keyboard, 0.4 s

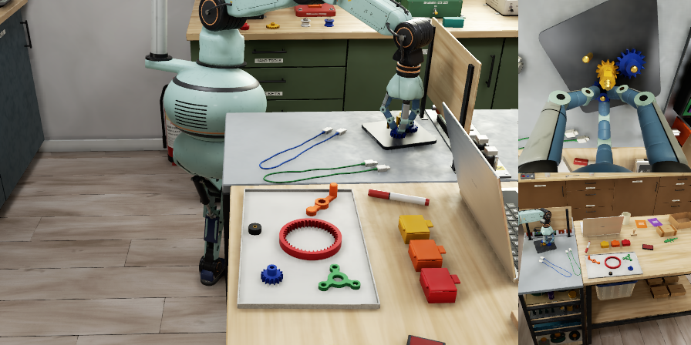R 372 700 1522, -3 100 1, 84 3 -55, 12, tips 0 -16 145, 11 6 145, -12 6 145. Base. Camera 1621, 0 48 88, 100 0 0

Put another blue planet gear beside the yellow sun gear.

> f2 x12 thumb 0 -5 4 index 4 3 4 middle -4 4 3
